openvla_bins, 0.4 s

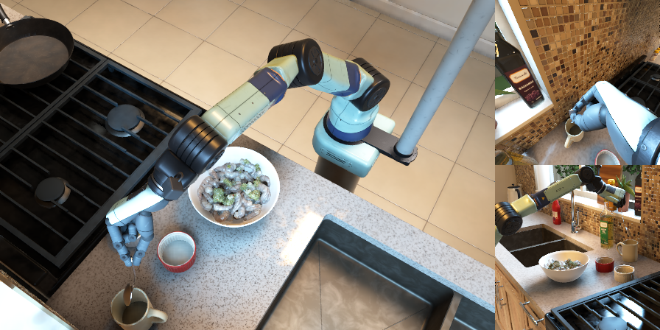R -203 163 786, -4 95 32, -100 -4 -3, 0, tips 15 39 124, 18 50 125, 6 45 63, -10 43 56, -22 42 51. Camera 1045, 2 -53 -85

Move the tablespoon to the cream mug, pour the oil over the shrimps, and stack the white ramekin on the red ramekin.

127 131 128 128 126 128 1 128 128 128 128 128 128 128 128 128 128 128 128 128 128 128
